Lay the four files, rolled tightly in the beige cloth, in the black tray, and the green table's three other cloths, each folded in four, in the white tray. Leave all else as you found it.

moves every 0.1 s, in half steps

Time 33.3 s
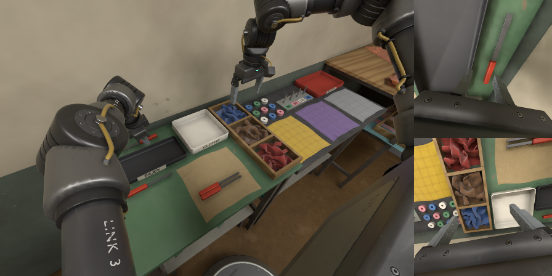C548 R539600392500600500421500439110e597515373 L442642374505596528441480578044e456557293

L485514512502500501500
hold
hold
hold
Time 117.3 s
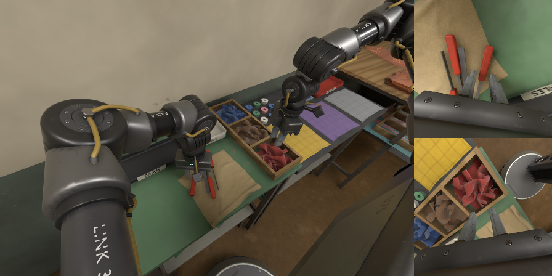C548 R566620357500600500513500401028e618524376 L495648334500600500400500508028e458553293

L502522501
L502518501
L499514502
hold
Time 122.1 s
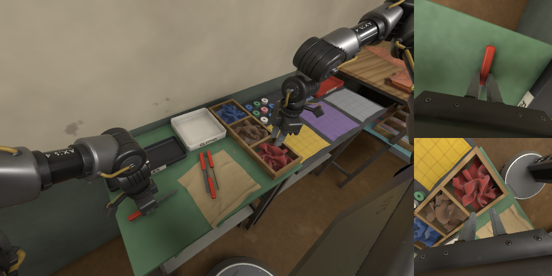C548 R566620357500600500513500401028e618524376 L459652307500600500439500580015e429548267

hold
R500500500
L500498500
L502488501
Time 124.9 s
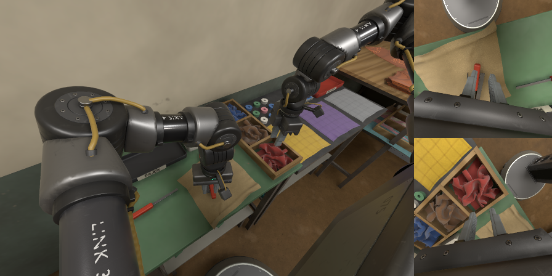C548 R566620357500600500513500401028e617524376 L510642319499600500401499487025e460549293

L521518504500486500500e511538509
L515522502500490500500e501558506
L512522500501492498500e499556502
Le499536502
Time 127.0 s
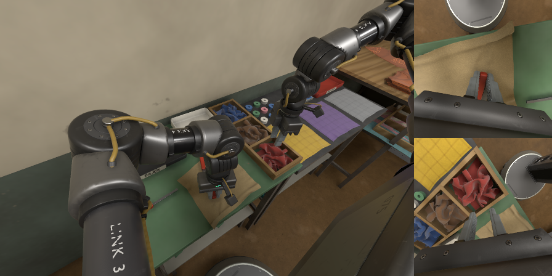C548 R566620358500600500513500401028e617524376 L513652319500600500402500481016e463560295

hold
hold
hold
L500494500
L500486500
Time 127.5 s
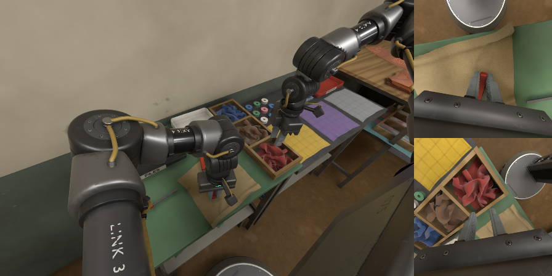C548 R566620358500600500513500401028e617524376 L513652319500600500402500481015e463560295

L500476500
L501470498501502498500
L499470497
L499476497
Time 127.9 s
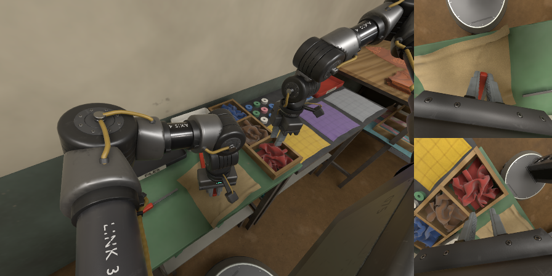C548 R566620358500600500513500401028e617524376 L513646319500600500402500482015e462556294

L497486498500502500500
L492494497500504500500e495482497
L484498492500510500500e496472495
L477498488500514500500e485476490
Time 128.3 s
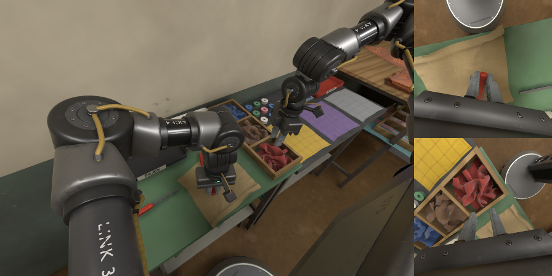C548 R566621358500600500513500401028e617524376 L511644318500600500401500486015e461552294

L466496483500518500500
L458498480500522500500
L450500478500528500500
L445500474500530500500
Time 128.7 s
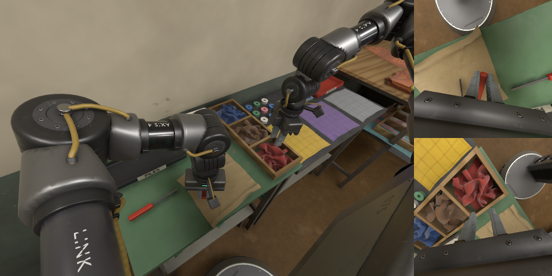C548 R566620357500600500513500401028e617524376 L503644314500600500400500502015e453550289

L442498472500532500500
L437498472500534500500
L434500470499536502500e449484458
L434500470499536502500e450484456
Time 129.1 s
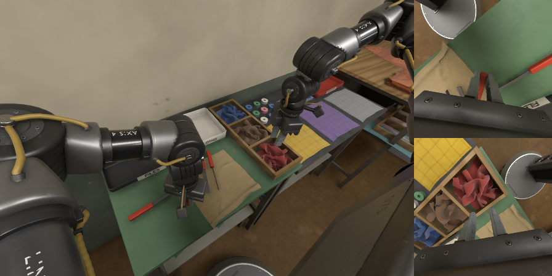C548 R566620357500600500513500401028e617524376 L489644308500600500404500527015e442548281

L434498470500538500500e450488452
L434498470500536500500e451490447
L434500470500536500500e453498447
L436500471500534500500e453504444
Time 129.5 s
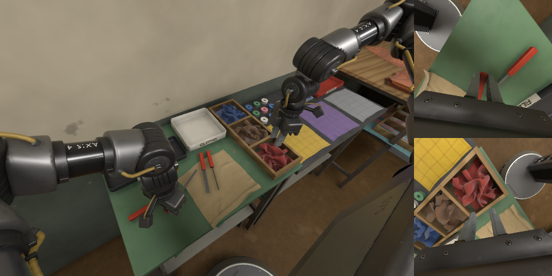C548 R566621357500600500513500401028e618524376 L475644302500600500414500552015e432546270

L441498474500532500500
L447500476499528502500
L454500480499524502500
L460500481500522500500
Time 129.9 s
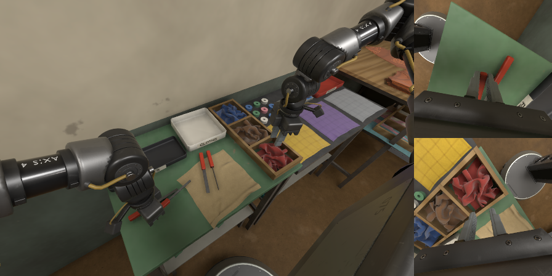C548 R566620357500600500513500401028e618524376 L464644297500600500427500569015e424546261

L466498486500518500500
L474500488500512500500
L479506492500508500500
L483512494500508500500
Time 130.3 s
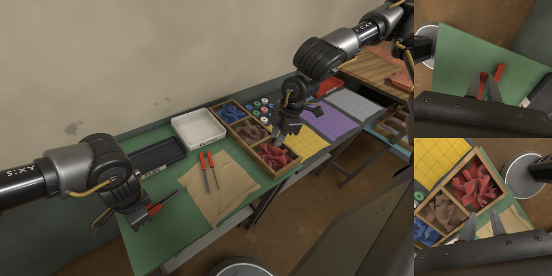C548 R566620357500600500513500401028e618524376 L458644294500600500435501576015e421546255

L484520495502506501500
L485524493502506501500
L488526492500504500500
L490524496500504500500
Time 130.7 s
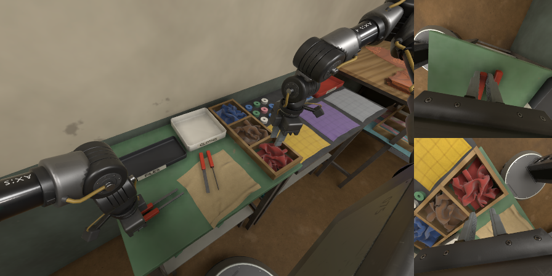C548 R566620357500600500513500401028e618524376 L454649293500600500438500579015e420550253

L494520498
L496514500500502500500
hold
hold
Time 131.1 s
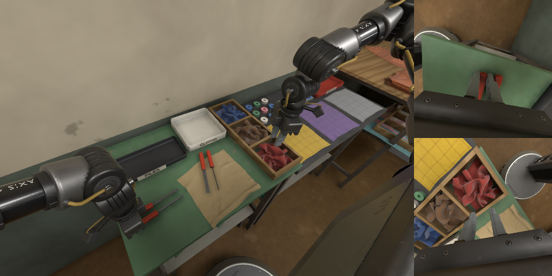C548 R566620357500600500513500401028e618524376 L453652293500600500439500580015e419552253

L501500498500500500508
L501500498500500500510
L500500500500500500509
L500498500
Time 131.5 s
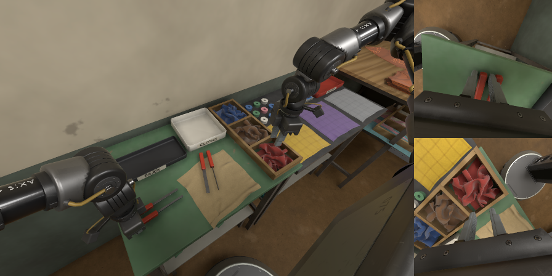C548 R566620357500600500513500401028e618524376 L453652293500600500439500580025e419552253

L500488500e502488501
L502476501500498500500e499478497
L504466505500496500500e501472498
L507464507500494500504e505472503
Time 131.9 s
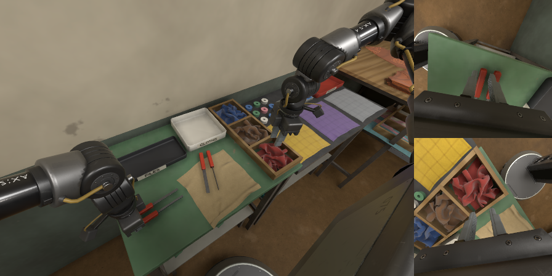C548 R566621357500600500513500401028e617524376 L454647294500600500438500578024e420548253

L509470513500492500500
L514484516500490500509
L524490525500486500500
L532492535500482500505
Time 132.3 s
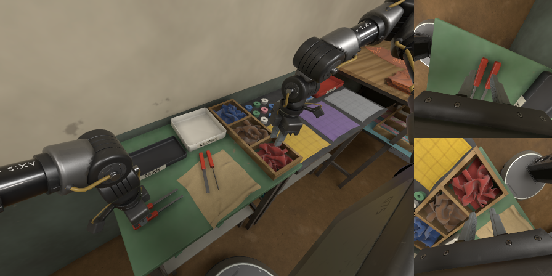C548 R566620357500600500513500401028e617524376 L458643298500600500431500573038e422545257

L543494544500478500500
L552494552500474500505
L559494559500470500500
L563494564500466500505e554502568
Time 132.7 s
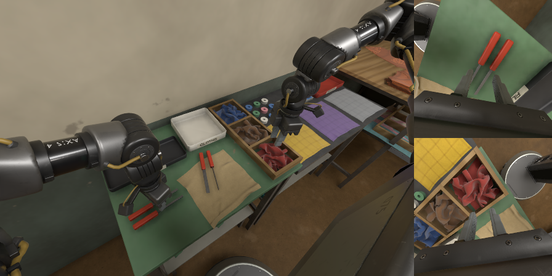C548 R566620357500600500513500401028e617524376 L469642309500600500418500557048e430546268

L568496567500464500500e562504570
L571496571500464500505e566506568
L571496571500464500500e569506563
L569496570503464499505
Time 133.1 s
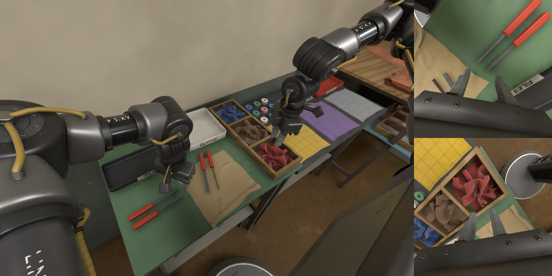C548 R566621358500600500513500401028e617524376 L484641324500600500406500533058e444547282

L568496572503464499500e574502555
L564498567500464500505e581490552
L559498564500466500500
L555498559502470501505
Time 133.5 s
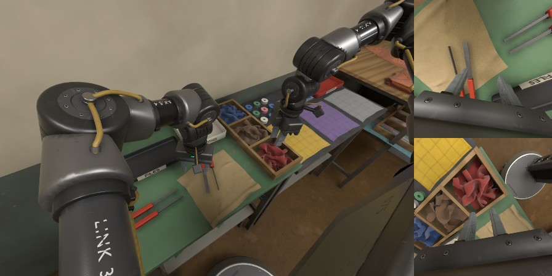C548 R566621358500600500513500401028e617524376 L497641338500600500400500508068e461547293

L547498553502472501500
L538500545500474500500
L527502536501478498500
L518506528503482499500
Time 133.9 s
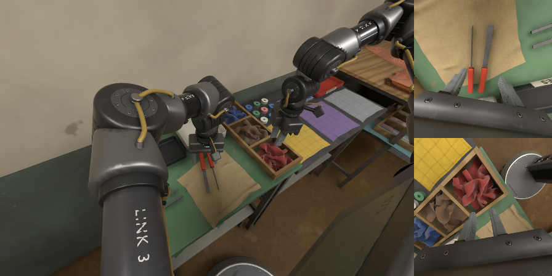C548 R566620358500600500513500401028e617524376 L505641347500600500400500490068e473550299

L510514525502484501500
L508524521500486500503
L505528518500490500500
L501528513502494501500
